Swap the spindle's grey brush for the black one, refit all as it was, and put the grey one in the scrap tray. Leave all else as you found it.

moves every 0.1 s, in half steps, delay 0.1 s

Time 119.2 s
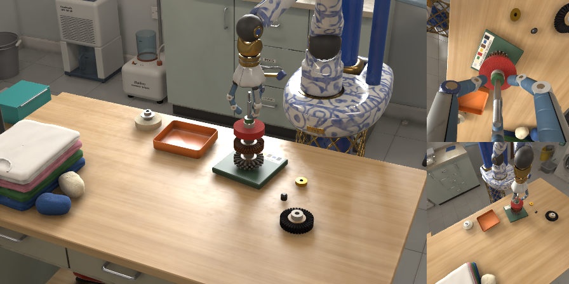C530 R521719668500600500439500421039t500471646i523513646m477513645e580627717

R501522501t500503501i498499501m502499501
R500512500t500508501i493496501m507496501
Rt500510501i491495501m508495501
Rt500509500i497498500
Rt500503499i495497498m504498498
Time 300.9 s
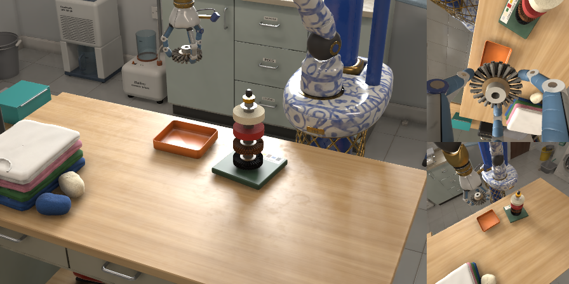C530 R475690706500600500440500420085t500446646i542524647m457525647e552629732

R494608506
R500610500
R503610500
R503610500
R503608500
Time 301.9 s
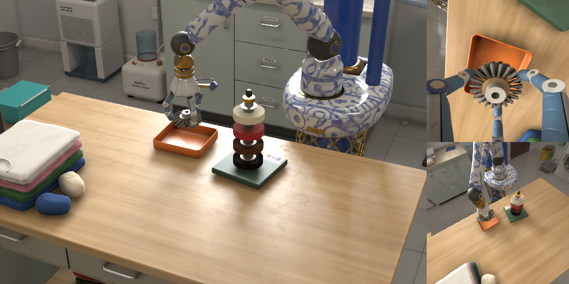C530 R473745707500600500439500421085t500446646i542524647m457525647e540639725

R500506500
hold
hold
hold
hold
R499518496
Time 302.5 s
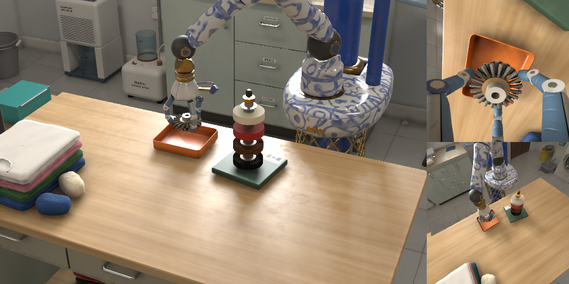C530 R473747707500600500439500421085t500446646i542524647m457525647e539640724

R497540491
R497560494i483492497
R500566500t500509500i487494498m512493498
R501556501t500503500i496498500m504498500
R500538500t500499500i501500500m499500500
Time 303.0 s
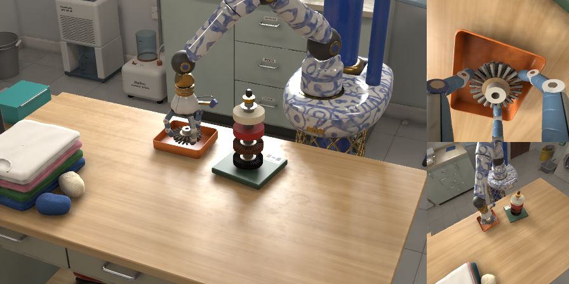C530 R473759706500600500439500421086t500446647i542524647m457525647e534645721

R500518500t500499500i501500500m499500500
Rt500498500i502501500m499501500
R500498500t500498500i502501500m499501500
Rt500494500i506503500m494504500
Rt500494500i508505500m493504500
Rt500497500
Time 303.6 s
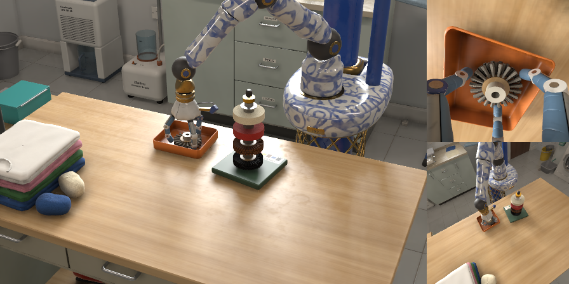C530 R473764706500600500439500421094t500441647i546526647m453527647e532648720

Rt500501500
R500496500
R500486500
R500470500
R500448500
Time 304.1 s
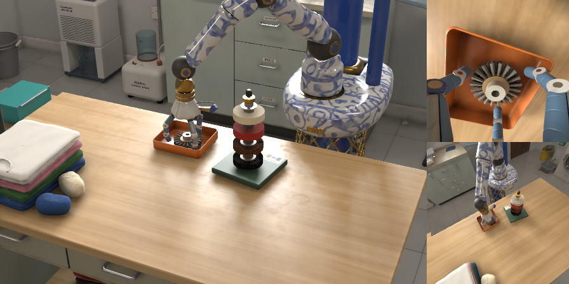C530 R473763706500600500439500421104t500439647i552530647m448530647e533647721

R504430502
R517416506
R532410513
R548418521
R555432522
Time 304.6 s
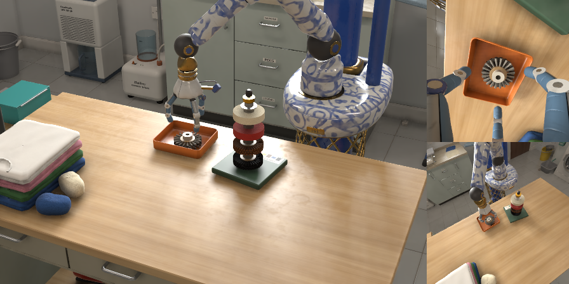C530 R476744707499600500439499421104t500439647i552530647m448530647e543637726

R548452518500500497500
R534468515
R515486507
R504496502
hold
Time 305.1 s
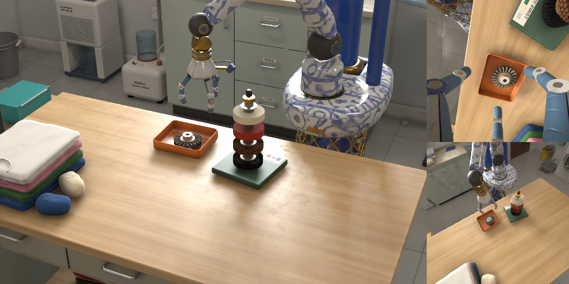C530 R487732712500600500439500421104t500439647i552530647m448530647e554628732

hold
hold
hold
hold
hold
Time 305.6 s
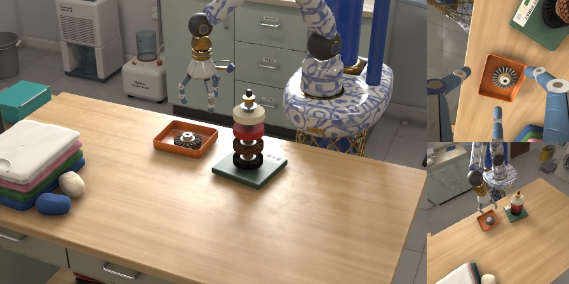C530 R487732711500600500439500421104t500439647i552530647m448530647e554628732

hold
hold
hold
hold
hold
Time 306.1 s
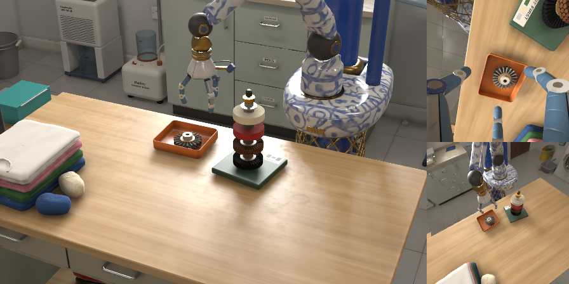C530 R487732712500600500439500421104t500439647i552530647m448530647e554628732

done
